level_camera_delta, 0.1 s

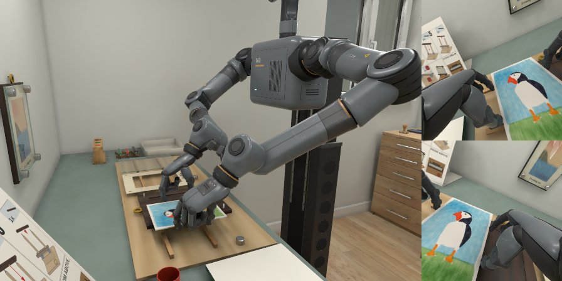R -101 363 772, 7 97 -23, -97 1 -24, 41, tips 15 6 124, 27 83 125, 6 44 73, -13 40 65. L -40 362 619, -10 97 21, 87 -2 49, 39, tips 15 -8 124, 27 -83 125, 6 -44 74, -13 -40 65. Base. Camera 425, 0 23 97, 100 0 0

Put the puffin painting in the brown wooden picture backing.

R494499537500499500501t502499500i500500500m500500501 L492500543501500500499t503500500i500500500m500500500r500500500 B500500500
